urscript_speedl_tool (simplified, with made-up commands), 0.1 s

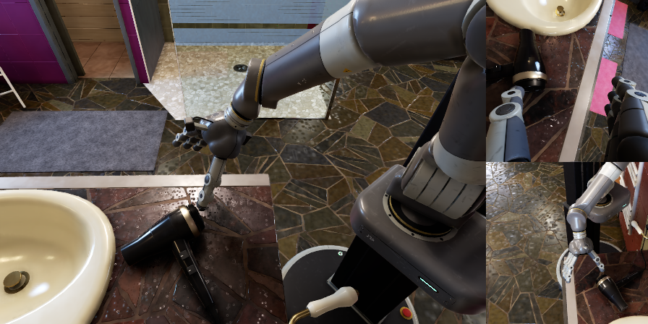R -108 525 471, -55 83 -6, -29 -12 95, 152, tips 0 -93 176, 30 90 178, 0 90 178, -30 90 178. Camera 652, 1 72 69, 100 -2 0

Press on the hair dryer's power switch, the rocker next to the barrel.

speedl(in_tool([0.088, -0.175, 0.018, 0.00, 0.00, 0.00]), a=5)
rq_move(0)
set_thumb([0.000, 0.000, 0.000])
set_index([0.000, 0.000, 0.000])
set_middle([0.000, 0.000, 0.000])
set_ring([0.000, 0.000, 0.000])
